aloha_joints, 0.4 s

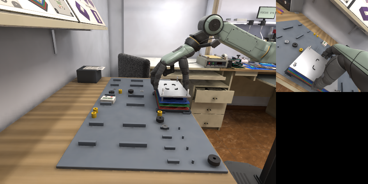R joints -9 -5 117 0 -75 1, 530 93 81, 1 0 -100, 99 15 1, 102, tips 19 -5 149, 31 117 150, 8 117 150, -14 52 67. Torso joints 709. Base. Camera 569 716 281, 14 -92 -36, -99 -16 3
[-0.163, -0.082, 2.045, -0.006, -1.308, 0.011, 0.89, 0.019, -0.005, 0.149, 0.031, 0.117, 0.150, 0.008, 0.117, 0.150, -0.014, 0.052, 0.067, 0.709, 0.000, 0.000, 0.000]

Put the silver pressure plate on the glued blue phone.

[-0.160, -0.089, 2.033, -0.004, -1.289, 0.008, 0.76, 0.020, 0.027, 0.150, 0.030, 0.100, 0.152, 0.008, 0.101, 0.150, -0.014, 0.052, 0.067, 0.709, 0.000, 0.000, 0.000]
